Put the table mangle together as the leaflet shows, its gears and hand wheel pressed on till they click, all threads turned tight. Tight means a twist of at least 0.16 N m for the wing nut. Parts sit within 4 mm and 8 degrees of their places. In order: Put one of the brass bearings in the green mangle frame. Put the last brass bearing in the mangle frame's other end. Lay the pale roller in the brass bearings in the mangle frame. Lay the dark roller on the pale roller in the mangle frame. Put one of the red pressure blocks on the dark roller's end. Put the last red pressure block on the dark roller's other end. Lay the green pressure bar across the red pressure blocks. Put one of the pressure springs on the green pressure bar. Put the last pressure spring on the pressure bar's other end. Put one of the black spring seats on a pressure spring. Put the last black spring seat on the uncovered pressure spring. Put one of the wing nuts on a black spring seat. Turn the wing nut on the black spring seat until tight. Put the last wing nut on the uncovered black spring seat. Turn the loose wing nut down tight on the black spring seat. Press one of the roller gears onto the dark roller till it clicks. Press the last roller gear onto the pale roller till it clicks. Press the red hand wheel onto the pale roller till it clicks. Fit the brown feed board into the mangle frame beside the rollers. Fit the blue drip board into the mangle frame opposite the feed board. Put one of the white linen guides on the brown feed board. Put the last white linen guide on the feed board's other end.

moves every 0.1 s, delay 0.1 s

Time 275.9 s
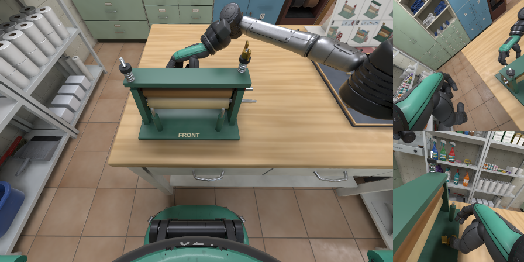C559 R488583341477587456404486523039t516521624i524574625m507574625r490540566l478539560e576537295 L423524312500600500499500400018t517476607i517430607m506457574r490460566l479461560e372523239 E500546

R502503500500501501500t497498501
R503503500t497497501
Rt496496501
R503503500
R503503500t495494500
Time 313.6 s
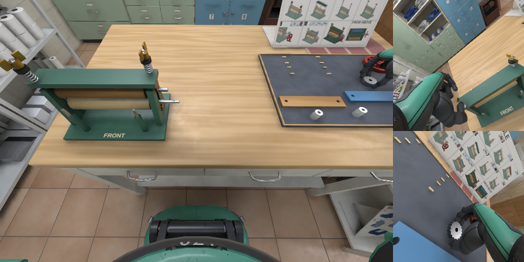C559 R657588355522598500501500600040t515516624i524572625m506571625r490540566l479539559e623525252 L423525313500600500499500400018t517476607i517430607m506457574r490460566l479461560e372524239 E500546

Rt500510499i499495499m500497499r500500499l500500499
Rt501518497i499491498m500494498r500500497l501500497
Rt501512498i499494499m500496498
R500494500t501513498i499494499m500494498r500500497
R500483500t501515498i499493499m500493498r500500497l501500498
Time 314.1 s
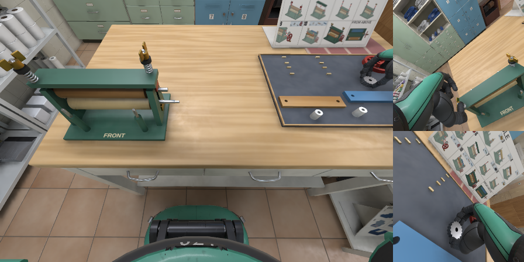C559 R657588354522598499501500600036t515519624i523570625m506570625r490540563l479539557e623525252 L423525313500600500499500400018t517476607i517430607m506457574r490460566l479461560e372524239 E500546

R499469499501500501500t501516497i499491498m500492497l501500498
R497458498t501518496i499490498m500490497r500500497l500500498
R486460496502499504500t501521495i499488497m500489496r500501497l500500498
R468473492504497508500t501523494i499488497m500488496l500500498
R455487488505496512500t502525494i499487497m500487496r500501498l500501498
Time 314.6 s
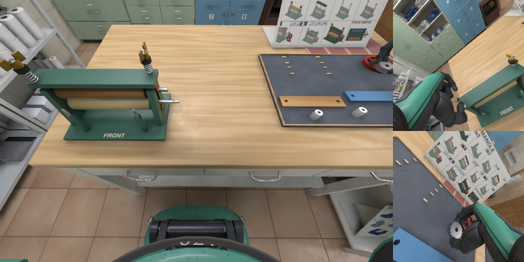C559 R653572354518598502500498600035t515520624i524569625m506570625r490540559l479539554e625523249 L423525313500600500499500400018t517476607i517430607m506457574r490460566l479461560e372524239 E500546

R450493487506496514500r500501498
R448496487506497514500m499487496l500501499
R447497487506497515500t502526493r500501499l500501499
R447497487505496515500
R448497487505496515500
